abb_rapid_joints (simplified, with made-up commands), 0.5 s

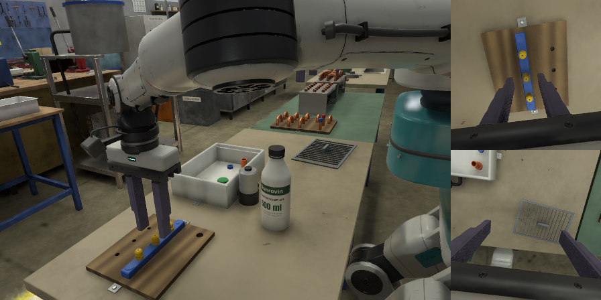R joints 120 53 -98 115 -67 97 -118, 381 -221 274, 0 0 -100, 0 -100 0, 128. L joints 98 53 -114 85 -83 73 -59, 508 353 63, 0 0 -100, 100 3 0, 44. Torso joints 242. Base. Camera 133 704 409, 47 -80 -37, -87 -49 -5
T_ROB_R: MoveAbsJ [120.3,52.7,-98.3,115.1,-66.7,96.7,-117.6], v10, fine, tool0;
T_ROB_R: g_MoveTo 128.0;
T_ROB_L: MoveAbsJ [97.8,53.5,-114.0,85.1,-83.5,72.6,-58.9], v10, fine, tool0;
T_ROB_L: g_MoveTo 43.9;
Set_torso [242.1];
Set_base [0.0,0.0,0.0];

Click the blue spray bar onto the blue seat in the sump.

T_ROB_L: MoveAbsJ [95.2,52.6,-114.2,84.0,-84.4,70.2,-59.0], v30, fine, tool0;
Set_base [-0.1,0.1,0.0];
